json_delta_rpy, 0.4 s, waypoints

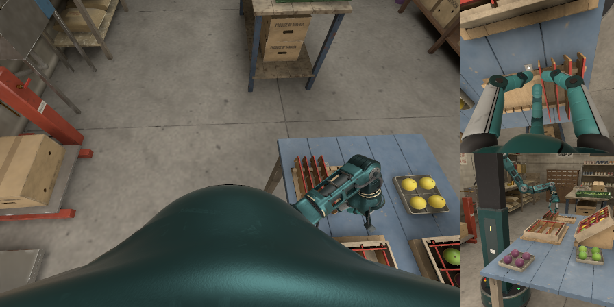R 271 -420 115, -2 0 -100, 64 77 -1, 18, tips 0 -17 152, 15 9 152, -15 9 152. Base. Camera 94 -1 868, 47 -1 -88, -1 -100 0

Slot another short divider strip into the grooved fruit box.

{"arm": {"position": {"x": 82.8, "y": 9.0, "z": -1.0}, "rotation": {"roll": -0.1, "pitch": -0.8, "yaw": 29.8}, "thumb": {"thumb_x": 0.0, "thumb_y": -0.2, "thumb_z": 0.4}, "index": {"index_x": -0.6, "index_y": 0.1, "index_z": -0.1}, "middle": {"middle_x": 0.1, "middle_y": 0.4, "middle_z": 0.0}}}
